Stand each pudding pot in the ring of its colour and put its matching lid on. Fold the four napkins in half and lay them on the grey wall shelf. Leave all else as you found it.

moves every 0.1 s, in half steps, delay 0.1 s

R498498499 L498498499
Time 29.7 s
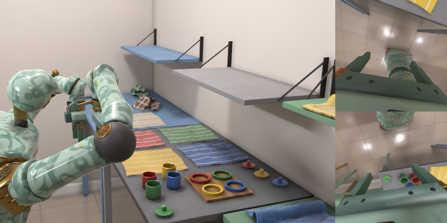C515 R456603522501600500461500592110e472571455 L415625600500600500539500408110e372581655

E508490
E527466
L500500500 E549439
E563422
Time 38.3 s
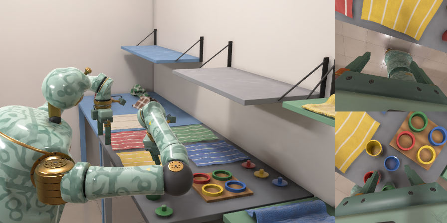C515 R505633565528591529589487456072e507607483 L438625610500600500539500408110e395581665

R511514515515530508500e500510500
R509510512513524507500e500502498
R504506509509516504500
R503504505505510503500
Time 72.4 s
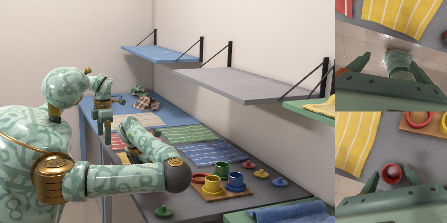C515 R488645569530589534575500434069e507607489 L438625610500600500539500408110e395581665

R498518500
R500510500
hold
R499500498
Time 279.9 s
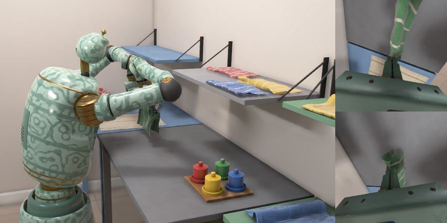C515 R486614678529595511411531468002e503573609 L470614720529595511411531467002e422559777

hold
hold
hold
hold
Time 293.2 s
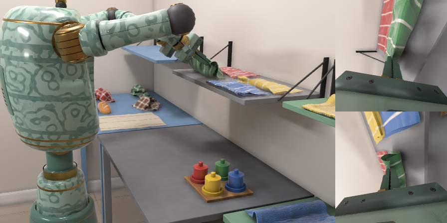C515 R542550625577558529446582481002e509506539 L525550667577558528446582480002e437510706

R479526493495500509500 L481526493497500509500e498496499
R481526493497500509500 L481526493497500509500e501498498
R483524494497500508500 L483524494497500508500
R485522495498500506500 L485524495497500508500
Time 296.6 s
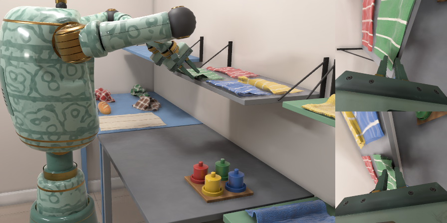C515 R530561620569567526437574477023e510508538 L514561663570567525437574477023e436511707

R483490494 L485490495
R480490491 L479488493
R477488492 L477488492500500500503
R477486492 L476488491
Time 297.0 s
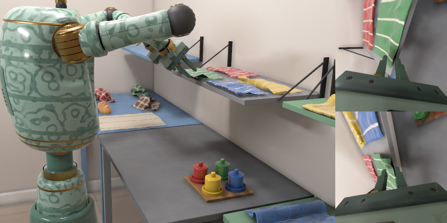C515 R526559619569567526437574477023e510507538 L510559662570567525437574477026e435509708

R476486491497500501505 L475486493499500504500
R476484491495500507500 L476484491497500509500
R474480491495500515503 L474482491495500515506
R474478489492500523500 L472478490493500521500
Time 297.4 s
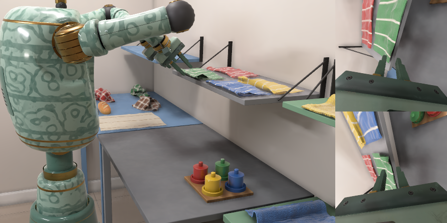C515 R521556617567570524434571476031e509504538 L505556660567570524434571476032e433506708

R472476488490500528504 L472476490491500526503
R470474489489500530500 L470474489491500531500
R470474489487500531503 L470474489490500533504
R470474489487500531500 L470474489488500534500
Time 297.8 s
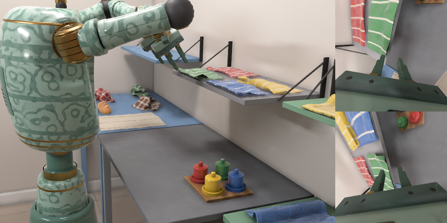C515 R515550615551584518421554472038e508501536 L499550658552584519421555472039e431499707

R470474489489498532503 L472474490489500532500
R472476490490498528500 L472476488489500530500
R476480491491500524500 L476480489491500524503
R483486494493500519500 L483486494494500517500
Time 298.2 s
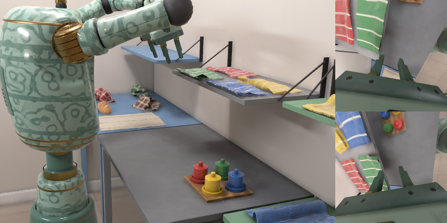C515 R509545613531594511411533467041e507499536 L493545656531594511411533468042e430493705

R491490497496500511500 L488492498496500511500
R494496498 L494496498
L498498499499500502500
R500498500500500500500
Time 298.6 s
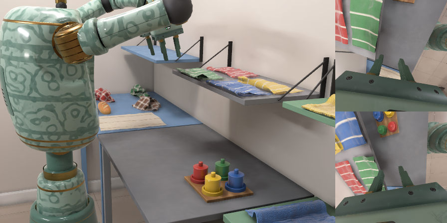C515 R507544612524597509409526467041e507498537 L491544655525597509409526467042e430492704

R500498500
hold
hold
R495502496500500500505 L494500498500498500505
R491502495500500500518 L489502496500498500517
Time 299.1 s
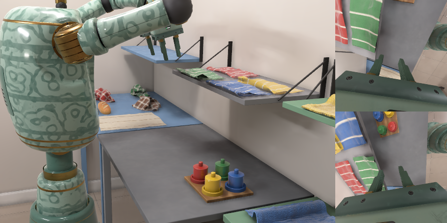C515 R507544612524597509409526467041e507498537 L491544655524597509409526467042e430492704

R481504493 L481504493499500502500
R474506491499500502517e498496499 L474506491499500502517
R466510488 L468508489499500504500
R463510485499500504517 L462510486499500504517
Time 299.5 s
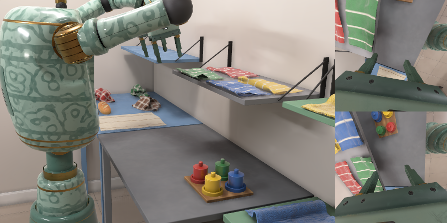C515 R504545611524597509409525467076e507498536 L488545654524597509409525466076e429491704

R461510484 L460512486499500504500
R463510485499500504513 L462512486499500504513
R464510487499500504500 L466510488
R470508489499500504504 L470508489499500502504
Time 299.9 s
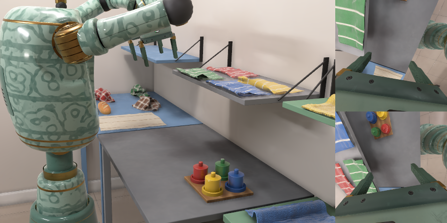C515 R496547608521597508409523467106e507499535 L480547651521597508409522466106e427490705

R479506493 L477506492
R487504495 L485502495499500502500
hold
hold
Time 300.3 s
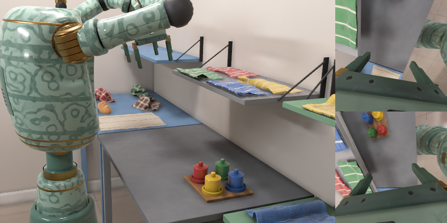C515 R491549606520598508408521466110e508499535 L475549649520598507408522466110e426490706

hold
hold
hold
hold
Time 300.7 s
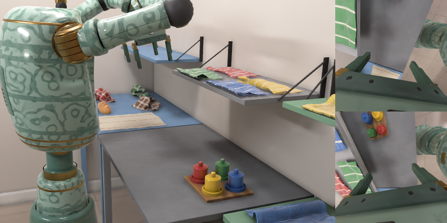C515 R491549606520598508408521466110e508499535 L475549649520598507408521466110e426490706

hold
hold
hold
hold
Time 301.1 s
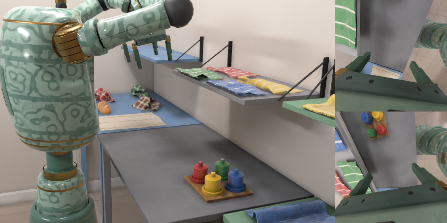C515 R491549606520598508408521466110e508499535 L475549649520598507408521466110e426490706

done
